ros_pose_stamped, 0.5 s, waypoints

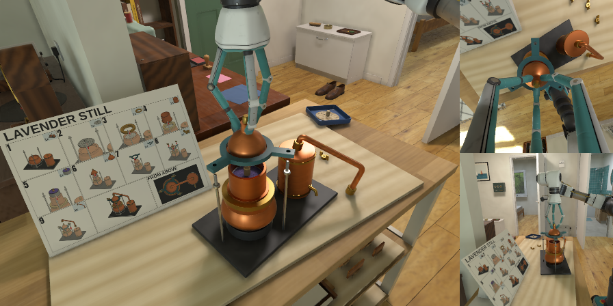R 487 1 1054, 0 0 -100, -87 -50 0, 17, tips 0 -15 199, 14 7 199, -13 7 198. Base. Camera 145 322 1329, 63 -51 -58, -66 -75 -7
pose: {position: {x: 0.4874, y: 0.0012, z: 1.0542}, orientation: {x: 0.866, y: -0.500, z: -0.001, w: 0.002}}
gripper: {position: 0.0173}
thumb: {thumb_x: 0.0000, thumb_y: -0.0150, thumb_z: 0.1987}
index: {index_x: 0.0136, index_y: 0.0075, index_z: 0.1985}
middle: {middle_x: -0.0126, middle_y: 0.0075, middle_z: 0.1984}
base: {forward: 0.0000, left: 0.0000, turn_left: 0.000}

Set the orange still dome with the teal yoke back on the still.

pose: {position: {x: 0.4867, y: 0.0027, z: 1.0375}, orientation: {x: 0.864, y: -0.504, z: 0.002, w: 0.004}}
gripper: {position: 0.0025}
thumb: {thumb_x: 0.0000, thumb_y: 0.0035, thumb_z: 0.1924}
index: {index_x: -0.0085, index_y: -0.0079, index_z: 0.1876}
middle: {middle_x: 0.0085, middle_y: -0.0071, middle_z: 0.1884}
base: {forward: 0.0000, left: -0.0001, turn_left: 0.000}
